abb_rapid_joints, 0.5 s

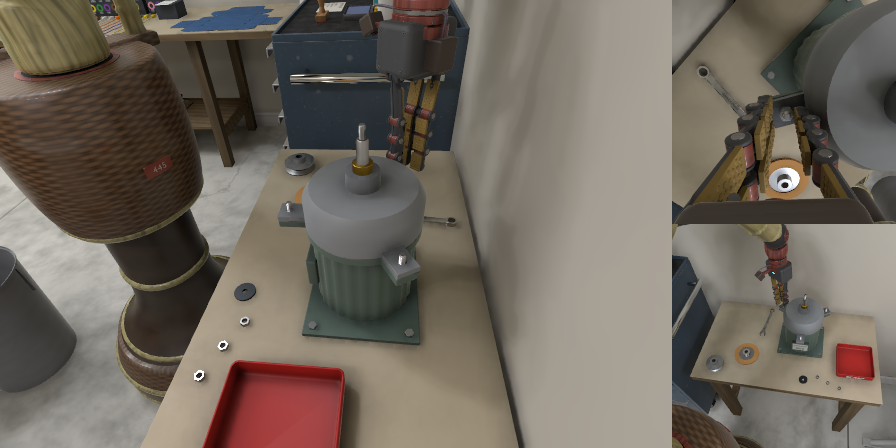R joints -12 35 26 72 -6 48 32, 696 115 909, 0 -9 -100, -27 -96 8, 20. Torso joints 254. Camera 881 -316 1191, -45 60 -66, 83 55 -6
MoveAbsJ [-11.7,34.7,26.1,72.3,-6.5,47.7,31.5], vmax, fine, tool0;
g_MoveTo 20.3;
Set_torso [254.2];

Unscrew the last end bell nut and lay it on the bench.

MoveAbsJ [-11.4,34.8,27.4,71.3,-6.3,47.5,93.6], vmax, fine, tool0;
g_MoveTo 9.3;
